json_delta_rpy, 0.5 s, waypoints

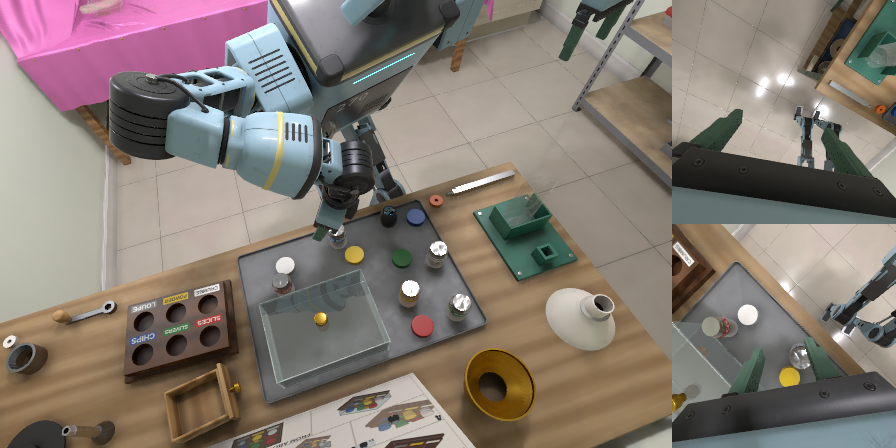R 348 -297 116, -26 -24 -93, -68 73 0, 56. L 395 366 281, 0 0 -100, 0 -100 0, 110. Base. Camera 733 -456 769, -47 24 -85, 55 83 -8

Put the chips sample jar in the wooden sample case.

{"right": {"position": {"x": 2.5, "y": 32.2, "z": -23.4}, "rotation": {"roll": 1.2, "pitch": -0.6, "yaw": -0.2}}, "left": {"position": {"x": 0.1, "y": 0.0, "z": 0.0}, "rotation": {"roll": -0.1, "pitch": 0.0, "yaw": 0.0}}, "base": {"forward": 0.0, "left": -0.1, "turn_left": 0.0}}
